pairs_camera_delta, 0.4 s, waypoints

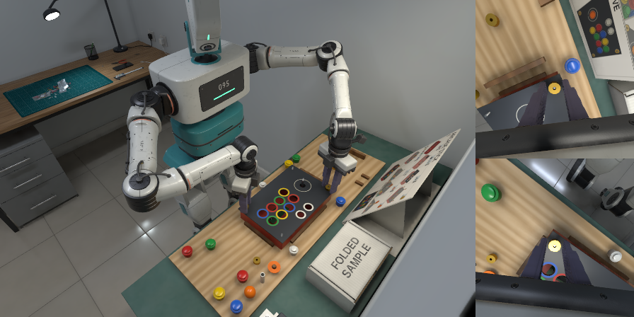R 27 163 1006, 3 74 67, 30 -65 70, 31. L 335 102 1055, 4 74 67, 49 57 -66, 31. Base. Camera 1681, -4 -74 -67

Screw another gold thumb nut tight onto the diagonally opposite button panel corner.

R: position x=+0 y=+0 z=+0 rotation rx=-1.2 ry=-24.9 rz=-23.1 grip=-17 | L: position x=+0 y=-1 z=+0 rotation rx=-1.4 ry=-25.2 rz=-22.7 grip=-17 | base forward=+0 left=+0 turn_left=+0.0
